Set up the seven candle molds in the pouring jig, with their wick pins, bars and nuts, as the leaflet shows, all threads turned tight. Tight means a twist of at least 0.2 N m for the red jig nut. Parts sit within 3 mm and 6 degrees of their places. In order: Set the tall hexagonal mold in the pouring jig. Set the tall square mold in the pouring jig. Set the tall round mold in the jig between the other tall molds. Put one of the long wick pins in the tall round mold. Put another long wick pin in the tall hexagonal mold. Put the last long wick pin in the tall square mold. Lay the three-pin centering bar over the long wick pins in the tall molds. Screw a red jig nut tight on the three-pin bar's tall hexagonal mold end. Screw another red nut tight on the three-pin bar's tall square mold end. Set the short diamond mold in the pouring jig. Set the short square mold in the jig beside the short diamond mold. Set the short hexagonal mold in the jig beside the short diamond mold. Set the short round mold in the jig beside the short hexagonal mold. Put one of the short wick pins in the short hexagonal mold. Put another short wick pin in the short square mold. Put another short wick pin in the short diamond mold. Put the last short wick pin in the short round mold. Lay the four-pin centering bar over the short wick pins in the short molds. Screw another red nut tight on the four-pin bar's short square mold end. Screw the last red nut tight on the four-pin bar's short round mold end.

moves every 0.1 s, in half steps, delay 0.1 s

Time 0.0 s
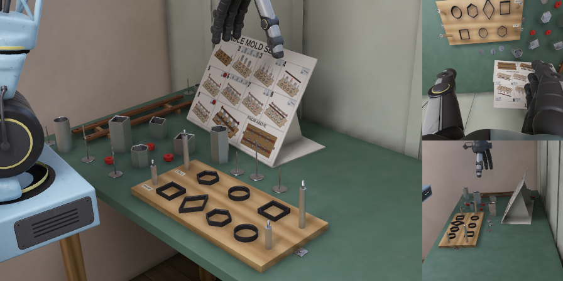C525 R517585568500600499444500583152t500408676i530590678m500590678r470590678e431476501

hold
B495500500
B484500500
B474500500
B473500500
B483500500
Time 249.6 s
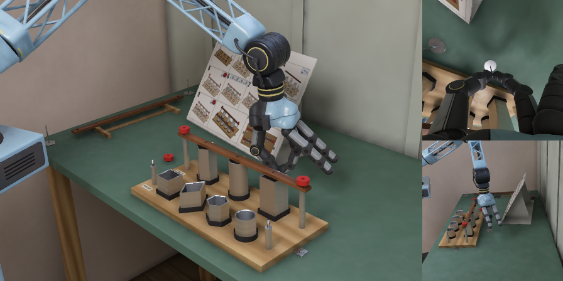C525 R531659555510599496591490461001t500486676i530623658m500510679r470625657e436536609

Rt500504498i500494505m500493497r500493506
Ri500494505r500493505
R499486499i500493505r500493505
R496462496i500495503r500493505
R487430488500502500500i500497502r500493505e473462494
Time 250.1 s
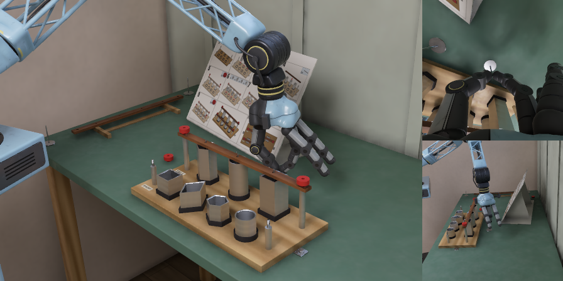C525 R531658555510599496591490461000t500487676i530614666m500510678r470614666e435536609

R473404476500506500500i500495503r500494504e460448493
R464386465500508500500i500494504e451438488
R458382460500508500500e448434483
R451394450499510501500e450438481
R436414437500514503500i500498501r500498501e454444480
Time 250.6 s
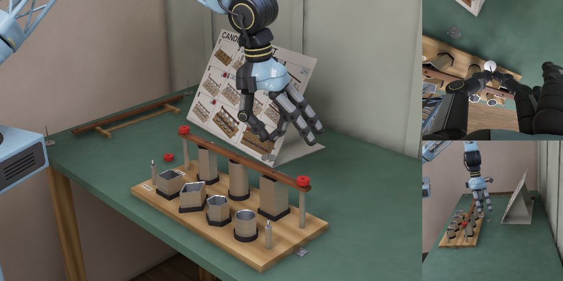C525 R523631547511599496589489456000t500487676i530607670m500510678r470607670e424521606

R423450424500518503500e462454482
R415488415499520501500e475468483
R415526415499518501500e492482485
R421556420499516501500e511494485
R433562434499514501500e521502486
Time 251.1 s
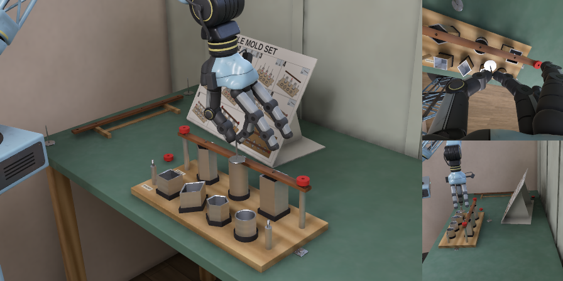C525 R502626527509599495581489442000t500487676i530606671m500509678r470605671e416510600

R451552453499512501500e521506489
R469530472e514506494
R485512487e507504498
R497502497e501502501
hold
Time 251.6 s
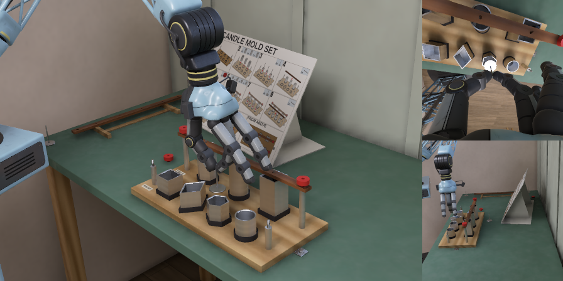C525 R493635518509599494577489437000t500487676i530605671m500509678r470605671e420510597

hold
R500516500
R499532499
R499538499
R500532500
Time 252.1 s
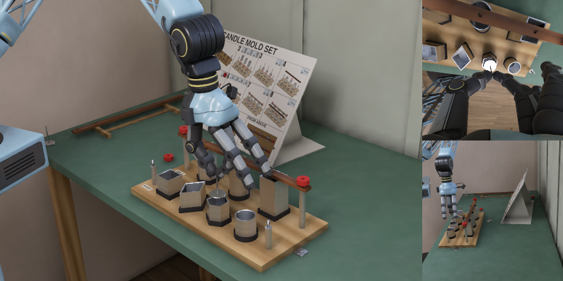C525 R493640518508599493577489437000t500487676i530606671m500509678r470605671e421511597

R499536501
R500544500e524518497
R500548500e527522500
R500544500e525520499
R499528499e515510498
